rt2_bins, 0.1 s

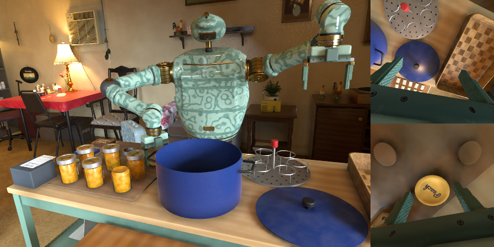R 440 -192 812, 0 0 -100, -72 69 0, 80. L 522 435 1143, 0 0 -100, 0 100 0, 110. Base. Camera 1428 199 1282, -93 -24 -28, -23 97 -5

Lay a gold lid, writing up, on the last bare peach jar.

0 128 128 128 129 128 128 70 128 128 128 128 128 128 0 128 128 128
